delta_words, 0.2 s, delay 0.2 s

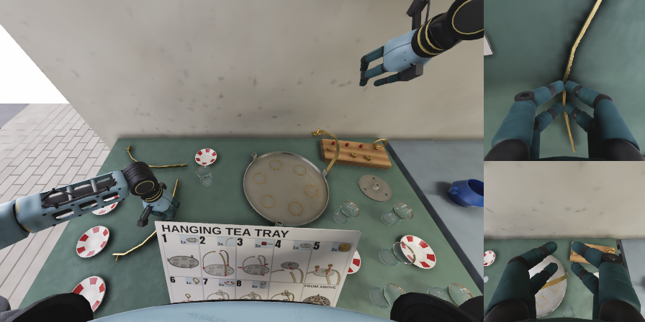R 331 226 452, 0 76 64, 100 0 0, 20, tips 19 -18 131, 19 18 131, -19 18 131, -19 -18 131. L -263 615 248, 0 100 0, -98 0 19, 0, tips 19 6 130, 19 -7 130, -19 -7 130, -19 6 130. Base. Head 0 52. Camera 635, 0 79 61, 100 0 0

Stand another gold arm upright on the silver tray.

R right 0 close 1i500500500m500500500r500500500 L left 1 up 44 tipaway 0t500477485i500534473m500534474r500466473 B500500500
